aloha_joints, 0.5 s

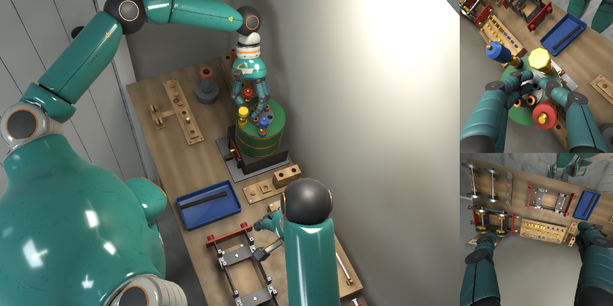R joints 126 98 -73 120 128 -109 -34, 295 -303 405, 1 -1 -100, 0 100 -1, 126, tips 0 -75 146, 12 74 147, -12 74 147. L joints 116 44 -119 62 -13 75 132, 526 81 214, -31 -52 -79, -51 80 -33, 8, tips 0 12 146, 12 -13 148, -12 -13 147. Torso joints 473. Base. Camera 30 -445 1277, 31 38 -87, 80 -61 2
[2.027, 0.773, -2.084, 1.089, -0.224, 1.310, 2.311, 0.06, 0.000, 0.012, 0.146, 0.012, -0.013, 0.148, -0.012, -0.013, 0.147, 2.193, 1.714, -1.279, 2.103, 2.241, -1.901, -0.591, 1.00, 0.000, -0.075, 0.146, 0.012, 0.074, 0.147, -0.012, 0.074, 0.147, 0.473, 0.000, 0.000, 0.000]

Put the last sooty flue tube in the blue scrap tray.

[2.041, 0.777, -2.082, 1.088, -0.223, 1.325, 2.320, 0.00, 0.000, 0.008, 0.144, 0.012, -0.006, 0.145, -0.012, -0.006, 0.145, 2.193, 1.715, -1.279, 2.103, 2.241, -1.901, -0.591, 1.00, 0.000, -0.075, 0.146, 0.012, 0.074, 0.147, -0.012, 0.074, 0.147, 0.473, 0.000, 0.000, 0.000]
